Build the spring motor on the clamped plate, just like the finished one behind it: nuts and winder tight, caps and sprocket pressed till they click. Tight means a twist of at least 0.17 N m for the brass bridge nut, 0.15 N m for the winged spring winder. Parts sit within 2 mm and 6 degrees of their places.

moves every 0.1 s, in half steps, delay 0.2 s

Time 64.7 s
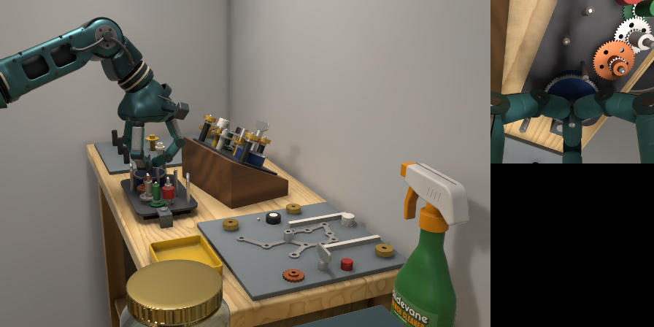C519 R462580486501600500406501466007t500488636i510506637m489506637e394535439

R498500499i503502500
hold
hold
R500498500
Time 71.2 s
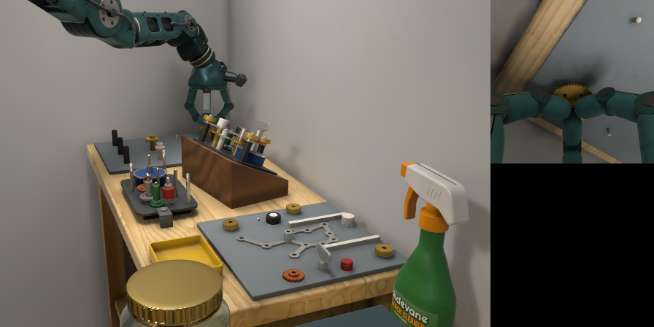C519 R482583571500600500414500449006t500489636i510506636m490506636e435513505

R500496500t500506496i491495494m509495494
R500486500i490494493m509495493e500484500
R500470500i492495494m508495494e499468502
R500456500e499456502
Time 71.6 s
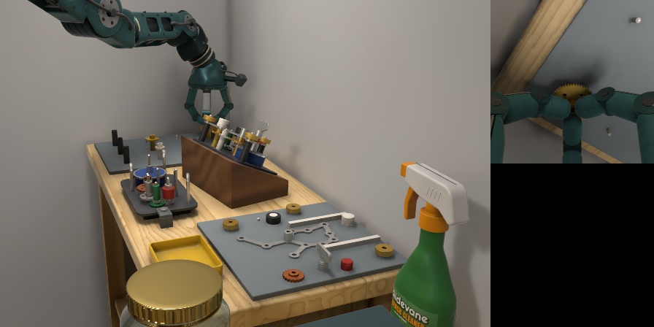C519 R482583571500600500414500450006t500489636i510506637m490506637e435513505

R498448499t500504497i493496495m507496495e498458499
R500442500e498458499
R500448500t500505497e498458499
R500452500i492495494m508495494e500456500
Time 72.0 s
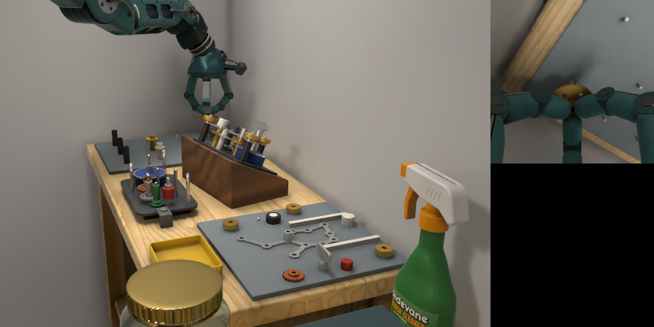C519 R482575571500600500414500450006t500489636i510506637m490506637e435506505

R500454500t500506496i491495493e500454500
R500452500m509495493e499454502
R500454500e499454502
R500456500i490494493e499456502
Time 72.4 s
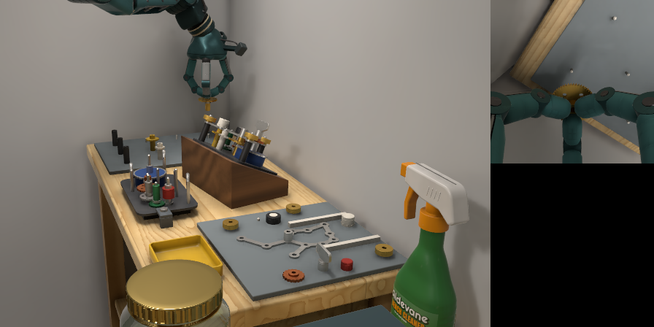C519 R482564571500600500414500449006t500489636i510506637m490506637e435497505

R500458500e499456502
R500456500e500456500
R500456500e500456500
R500458500e500456500
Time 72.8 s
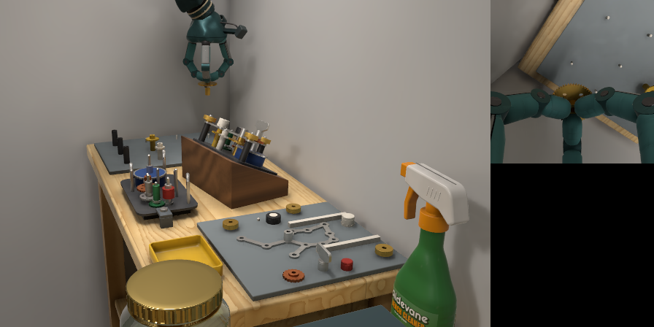C519 R482555571500600500414500449006t500489636i510506637m490506637e435488505

R501458498e500456500
R501456498e500454500
R500458500e499452502
R500468500e500452504
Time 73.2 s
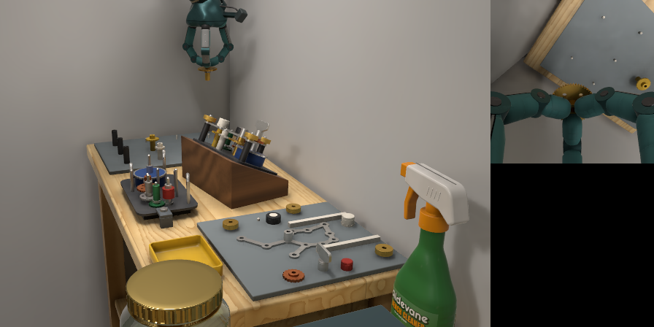C519 R482546571500600500414500449006t500489637i510506637m490506637e435479505

R500480500e501468503
hold
hold
R500500500
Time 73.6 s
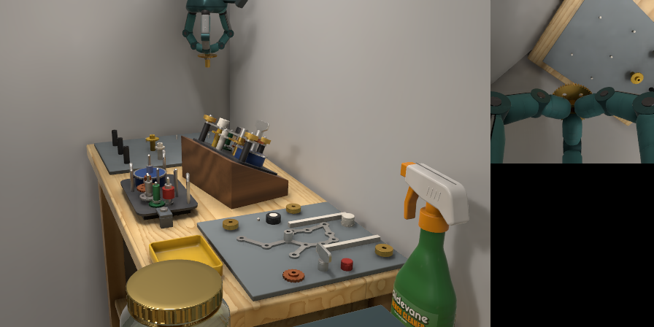C519 R482539571500600500414500449006t500489637i510506637m490506637e435469505

hold
hold
R496504479500512500500
R492512455498524499500
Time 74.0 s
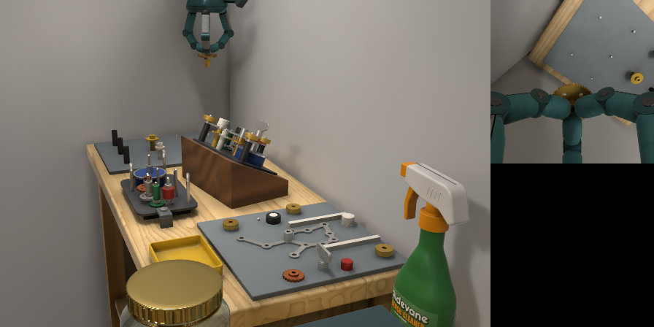C519 R482540571500600500414500450006t500489637i510506637m490506637e435470505

R489522427498540499500
R485524411500548500500
R483528398500554500500i490494492
R484528396500556500500
